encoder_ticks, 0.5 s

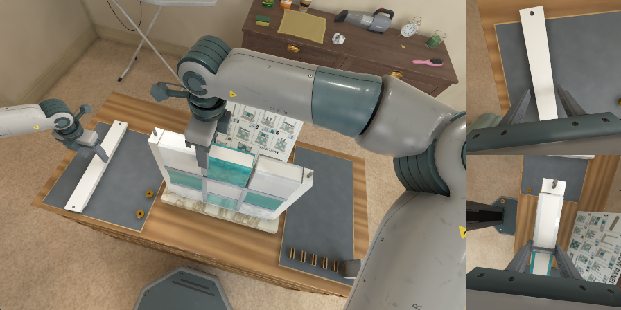R joints 120 12 -101 100 -62 82 -9, 518 31 385, 0 0 -100, 100 3 0, 56. L joints 91 69 -115 101 -95 66 -143, 532 496 63, 0 1 -100, 8 -100 0, 69. Torso joints 795. Base. Camera 257 -59 878, 49 5 -87, 27 -96 10
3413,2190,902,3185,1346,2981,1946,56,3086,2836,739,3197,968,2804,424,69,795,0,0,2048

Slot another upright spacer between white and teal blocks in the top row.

3401,2189,894,3194,1333,2969,1952,46,3086,2836,739,3195,969,2804,423,69,795,0,0,2048
